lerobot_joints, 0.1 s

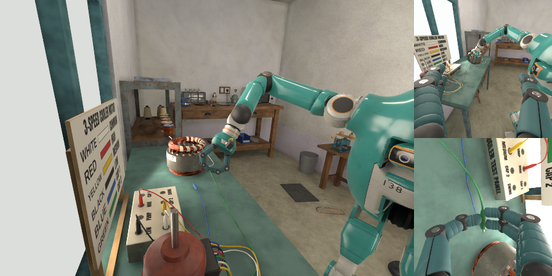R joints 55 111 -51 117 71 -41 75, 505 -473 104, 55 -9 -83, 70 -50 52, 4, tips 0 -11 129, 12 9 130, -12 10 130. L joints 56 40 7 99 -56 86 -137, 460 123 307, -16 -99 -7, -99 16 -3, 126, tips 0 75 145, 12 -74 147, -12 -74 147. Torso joints 423. Camera 885 -20 405, -61 -74 -29, -78 63 3
{"right_j1.pos": 55.4, "right_j2.pos": 110.7, "right_j3.pos": -51.4, "right_j4.pos": 116.5, "right_j5.pos": 71.3, "right_j6.pos": -41.3, "right_j7.pos": 75.1, "right_grip.pos": 3, "right_thumb_x.pos": 0.0, "right_thumb_y.pos": -10.9, "right_thumb_z.pos": 128.7, "right_index_x.pos": 11.5, "right_index_y.pos": 9.1, "right_index_z.pos": 129.7, "right_middle_x.pos": -11.5, "right_middle_y.pos": 10.3, "right_middle_z.pos": 130.1, "left_j1.pos": 56.0, "left_j2.pos": 40.1, "left_j3.pos": 7.3, "left_j4.pos": 99.3, "left_j5.pos": -55.9, "left_j6.pos": 86.3, "left_j7.pos": -136.9, "left_grip.pos": 100, "left_thumb_x.pos": 0.0, "left_thumb_y.pos": 75.2, "left_thumb_z.pos": 145.4, "left_index_x.pos": 11.5, "left_index_y.pos": -74.1, "left_index_z.pos": 146.5, "left_middle_x.pos": -11.5, "left_middle_y.pos": -74.1, "left_middle_z.pos": 146.5, "t1.pos": 423.1}

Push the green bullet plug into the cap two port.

{"right_j1.pos": 53.6, "right_j2.pos": 111.2, "right_j3.pos": -52.5, "right_j4.pos": 113.9, "right_j5.pos": 64.3, "right_j6.pos": -27.5, "right_j7.pos": 87.0, "right_grip.pos": 0, "right_thumb_x.pos": 0.0, "right_thumb_y.pos": 2.7, "right_thumb_z.pos": 119.5, "right_index_x.pos": 11.5, "right_index_y.pos": -1.8, "right_index_z.pos": 123.3, "right_middle_x.pos": -11.5, "right_middle_y.pos": -1.8, "right_middle_z.pos": 122.9, "left_j1.pos": 56.1, "left_j2.pos": 40.1, "left_j3.pos": 7.3, "left_j4.pos": 99.2, "left_j5.pos": -55.9, "left_j6.pos": 86.3, "left_j7.pos": -136.9, "left_grip.pos": 100, "left_thumb_x.pos": 0.0, "left_thumb_y.pos": 75.2, "left_thumb_z.pos": 145.4, "left_index_x.pos": 11.5, "left_index_y.pos": -74.1, "left_index_z.pos": 146.5, "left_middle_x.pos": -11.5, "left_middle_y.pos": -74.1, "left_middle_z.pos": 146.5, "t1.pos": 423.1}
